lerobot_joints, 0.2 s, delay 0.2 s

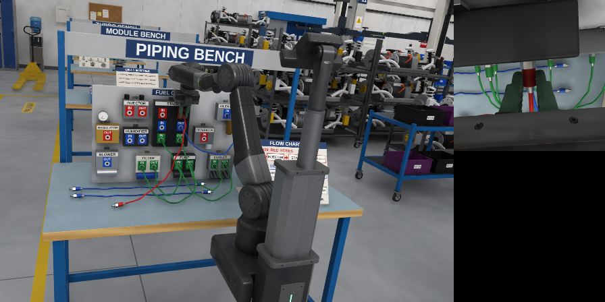R joints -20 34 53 -7 74 21, 687 131 352, 33 0 -94, 0 -100 0, 15. Torso joints 489. Base. Camera -1045 588 753, 89 -35 -30, -34 -94 11
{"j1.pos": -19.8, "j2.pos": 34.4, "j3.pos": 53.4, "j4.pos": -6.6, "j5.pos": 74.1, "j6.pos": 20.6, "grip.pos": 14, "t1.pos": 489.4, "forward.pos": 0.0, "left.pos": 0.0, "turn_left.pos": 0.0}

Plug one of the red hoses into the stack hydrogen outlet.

{"j1.pos": -19.7, "j2.pos": 34.8, "j3.pos": 52.9, "j4.pos": -6.5, "j5.pos": 74.2, "j6.pos": 20.5, "grip.pos": 28, "t1.pos": 489.4, "forward.pos": -0.4, "left.pos": 0.0, "turn_left.pos": 0.0}
